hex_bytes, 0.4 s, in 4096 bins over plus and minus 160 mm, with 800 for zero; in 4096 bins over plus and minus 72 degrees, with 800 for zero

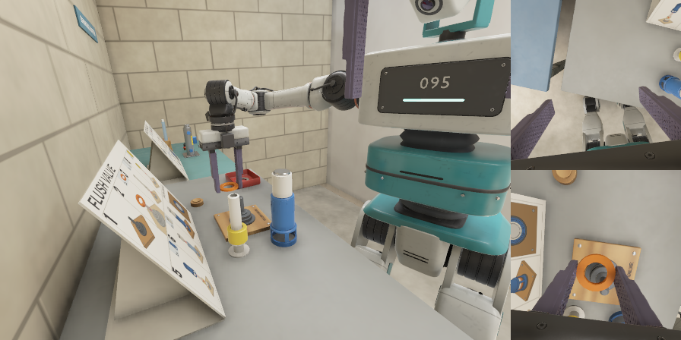R -95 275 662, -1 100 0, 93 1 38, 55. L 167 12 265, 0 100 0, -69 0 72, 128. Camera 383, -2 33 94, 100 6 0

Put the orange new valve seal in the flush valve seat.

6478F681B7F77FF8C5A63800800800800800800000
